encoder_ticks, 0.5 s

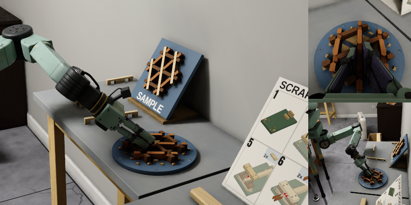R joints -24 101 88 128 131 64 -76, 652 -379 47, 58 -54 -61, -68 -74 1, 15. Torso joints 580. Base. Camera -141 -1169 609, 67 64 -38, 71 -71 4
1778,3194,3055,3506,3536,2778,1178,15,580,0,0,2048

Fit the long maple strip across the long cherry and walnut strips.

1657,3241,2968,3519,3440,2793,1210,30,580,0,0,2048
